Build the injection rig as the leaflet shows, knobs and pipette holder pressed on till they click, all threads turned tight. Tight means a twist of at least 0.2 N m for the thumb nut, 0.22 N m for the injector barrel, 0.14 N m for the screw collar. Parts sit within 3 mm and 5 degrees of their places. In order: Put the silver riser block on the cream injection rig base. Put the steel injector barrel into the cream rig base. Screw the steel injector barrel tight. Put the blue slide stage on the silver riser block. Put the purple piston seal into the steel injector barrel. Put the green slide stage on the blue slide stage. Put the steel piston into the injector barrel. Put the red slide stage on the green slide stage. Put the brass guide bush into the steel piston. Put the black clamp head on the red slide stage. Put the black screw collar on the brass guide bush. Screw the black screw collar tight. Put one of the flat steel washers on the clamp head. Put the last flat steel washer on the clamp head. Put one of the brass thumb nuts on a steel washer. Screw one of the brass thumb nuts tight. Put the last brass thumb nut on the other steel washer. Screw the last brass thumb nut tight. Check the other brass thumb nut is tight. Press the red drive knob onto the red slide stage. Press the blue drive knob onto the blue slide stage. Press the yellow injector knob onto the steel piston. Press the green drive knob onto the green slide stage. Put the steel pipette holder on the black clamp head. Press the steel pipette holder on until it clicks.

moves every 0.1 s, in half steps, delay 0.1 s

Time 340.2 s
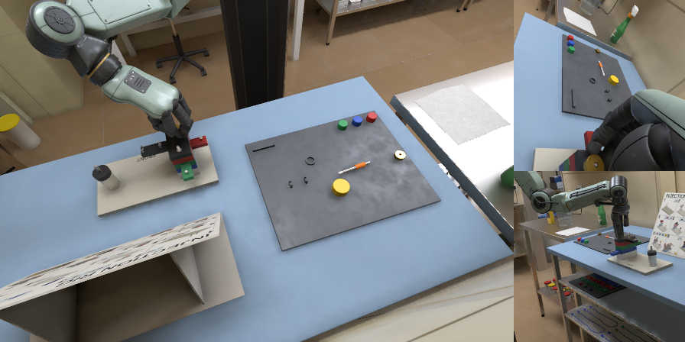C557 R448618352500600500597500475019t519537649i531575650m508574650r486549579e460568429

Rt500504499i499498499m500500499
Rt501512497i499495498m500498498r500500498
Rt502516496i499493498m499496498r500500496
hold
R502500499500512500500i499493498r500500496
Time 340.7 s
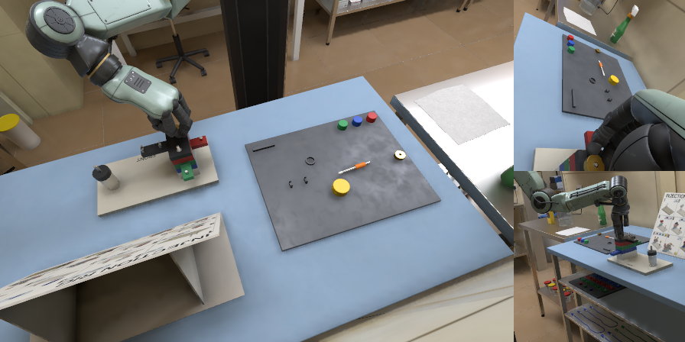C557 R448618353500600500597500475016t519539648i531575650m508573649r486549577e460568429

R502500499500548500500t501513497i499492498m500495498r500500497
R501500502499578503500t501514496r500500497
R503500501499586503500t501516496i498491498m500495498r500501497
R503500501500584500500t502517495i498490497m500494497r500501497
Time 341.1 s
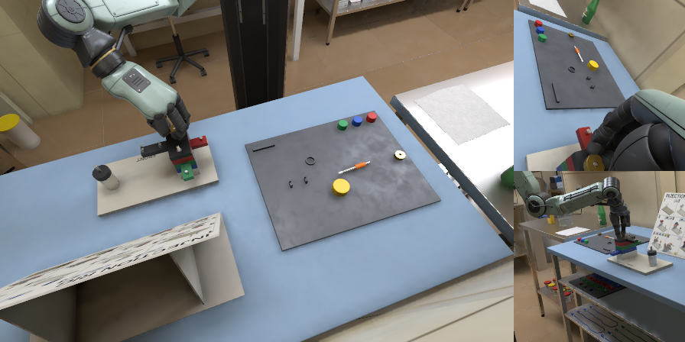C557 R448618353500600501578501438015t519539648i531574650m508572649r486549573e466574441

R502500499500582500500r500501497
R502502499498576501500r500501497
R502500499498570501500
R502500499498568501500
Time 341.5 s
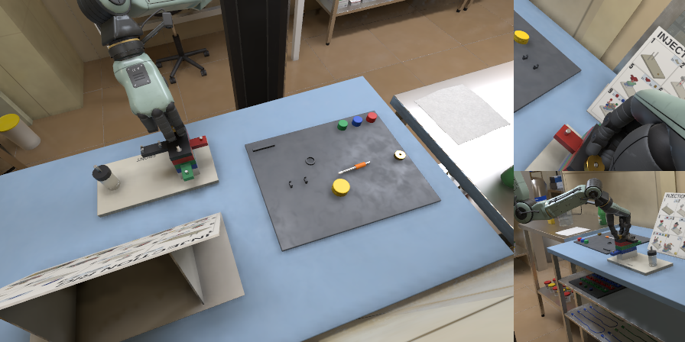C557 R448618353501600501529501404015t518539648i531574650m508572649r486550569e476578454

R502500499499564503500t504518495r500501499
R504500498499560503500
R503500497499558503500
R501500497498558501500
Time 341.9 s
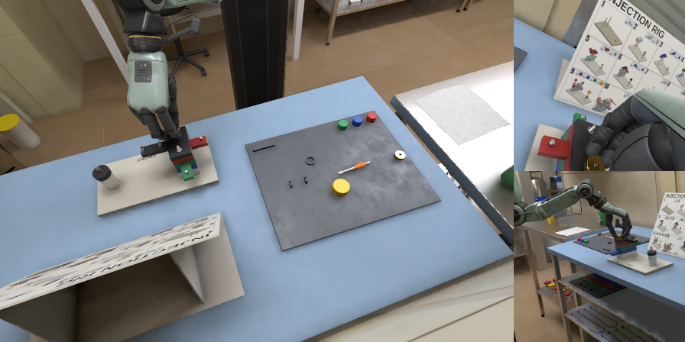C557 R448618353500600500481500402015t518539649i531573650m508572649r486551568e481579461

R501500497500558500500
R503500497501558502500
R503500497501558502500
R501500497501560502500
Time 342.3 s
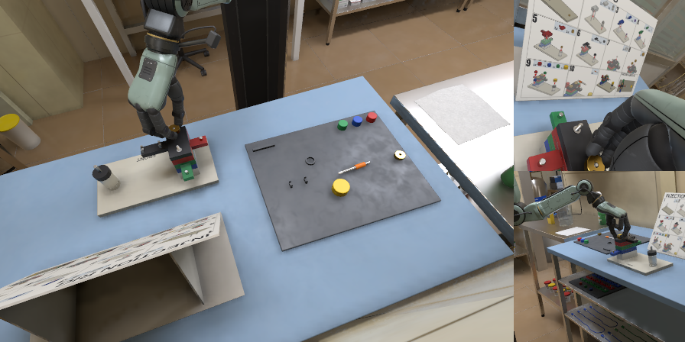C557 R448618353500600500441500420015t518539649i531573650m508572649r486551568e482579461

R501502497501564502500
R503500497501564502500
R500500496500568500500
R500502496500574500500
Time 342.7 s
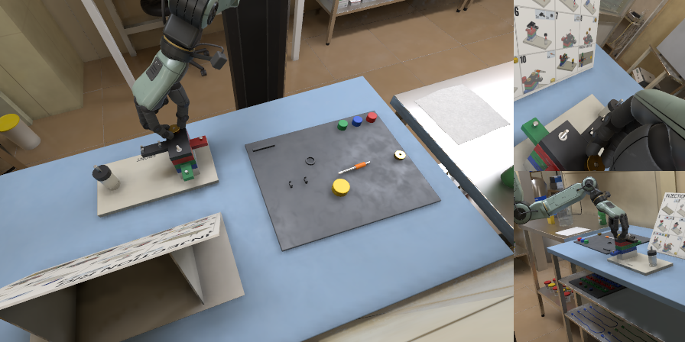C557 R448618353500600500410500457015t518539649i531574650m508572649r486551568e483578452

R500502496503578501500
R500502496503582501500
R500500496502588499500
R500500496502568499500t505518495m500494498
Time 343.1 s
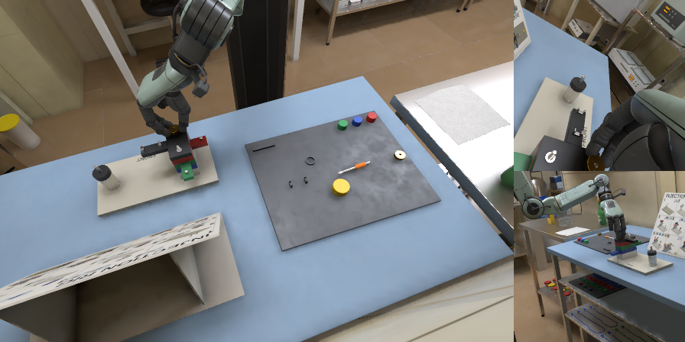C557 R449618353500600499402500517015t518539649i531574650m508572649r486551568e483573435

R498500496503532501500
hold
R499500498502500499500
hold
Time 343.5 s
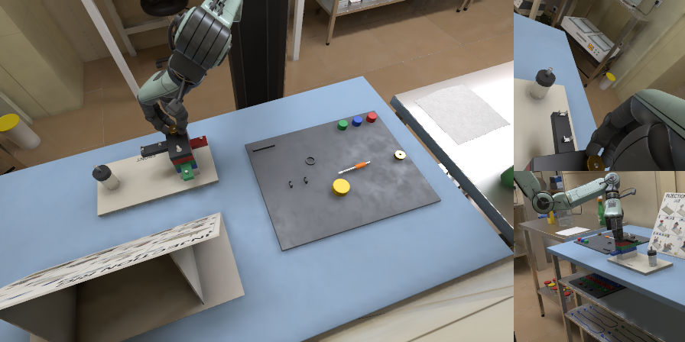C557 R449618353500600500408500539015t518539649i531574650m508573649r486551568e483572430

Rt503509498i499495499m500497499
R499500498500498500500t499500500i500499500m500501500
R499502498500496500500i500501500
R499502498500496500500t500499500m500501500
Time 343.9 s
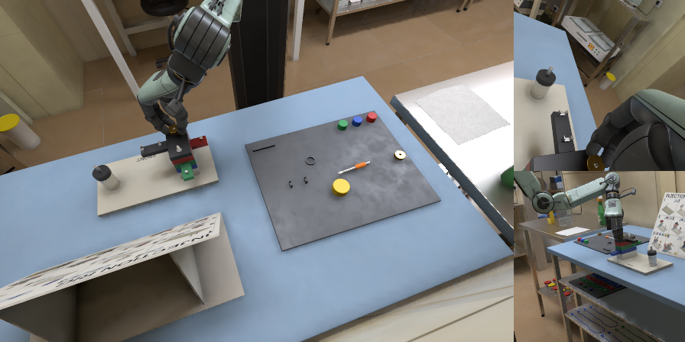C557 R448618353500600500408500538017t518538649i532575650m508574650r486551568e483572430

R499502498500494500500i500501500m500501500
R499502498500492500500t501499500i500501500m500501500
R500500500500474500500t501495500i500505500m500505500r500500501
R500500500500442500500t502494499m500507500r500498506
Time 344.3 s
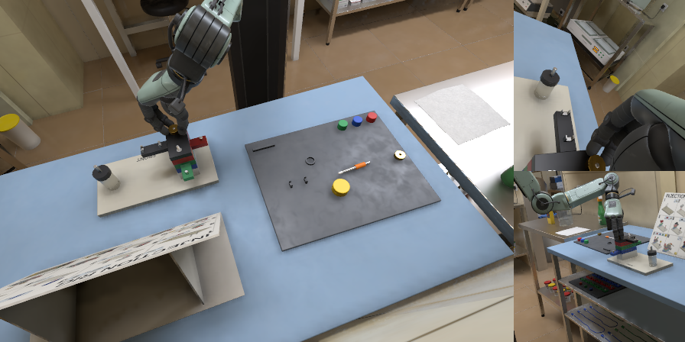C557 R448618352500600500405500532020t518536649i532576650m508576650r486551568e483573433

R501500502500422500500i499503500m500507500r500499506
R500498504500418500500t501499500m500502500r500499506
R499500503498420501500m500499500r500499506
R498502501497426499500r500499505
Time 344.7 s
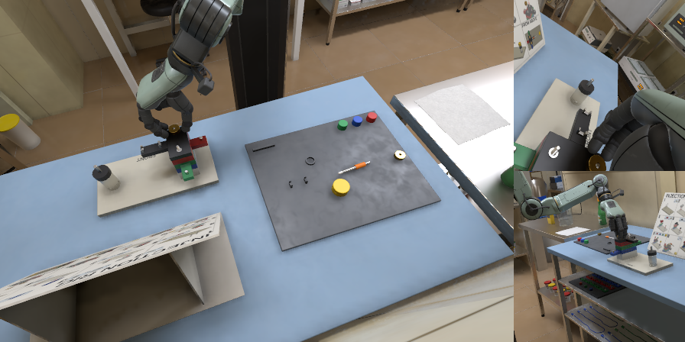C557 R448618353500600501403501475030t519531649i531580650m508582650r486550574e483578450

R500500500497432499500r500499504
R500500500498436501500m500499500
R499500503498438501500
R499500503497440499500
